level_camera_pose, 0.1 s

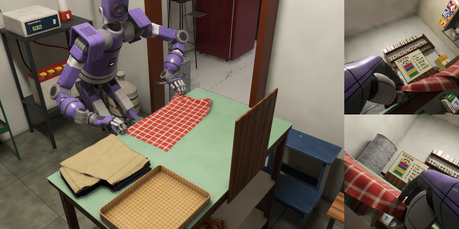R -275 977 1359, 67 70 -26, 65 -71 -25, 50, tips 15 14 124, 22 79 125, 4 79 125, -12 80 122. L 30 961 1715, 35 53 -77, -21 85 49, 0, tips 15 -48 124, 21 -64 125, 4 -60 125, -13 -54 120. Base. Camera 1766, -1 54 84, 100 2 0
R431744590567570474565429475050t500500500i500500500m500500500r500500500 L507740679535553423479585549000t500500500i500500500m500500500r500500500 B500500500

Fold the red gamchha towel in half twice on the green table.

R432743590567570475565429475048i499497500m500498500 Lt502480491i500512496m501507497
